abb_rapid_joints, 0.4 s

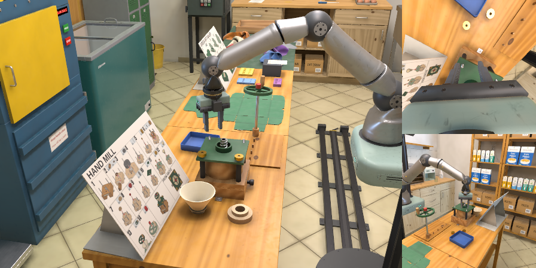R joints -13 43 2 73 -2 64 72, 648 154 187, 0 0 -100, -84 -54 0, 42. Torso joints 575. Base. Camera 382 1473 851, 20 -87 -46, -98 -22 -2
MoveAbsJ [-13.0,43.3,2.1,73.0,-1.7,63.8,72.4], vmax, fine, tool0;
g_MoveTo 41.9;
Set_torso [575.1];
Set_base [0.0,0.0,0.0];

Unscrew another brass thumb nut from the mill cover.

MoveAbsJ [-25.2,48.8,-6.1,59.5,4.8,72.1,114.4], vmax, fine, tool0;
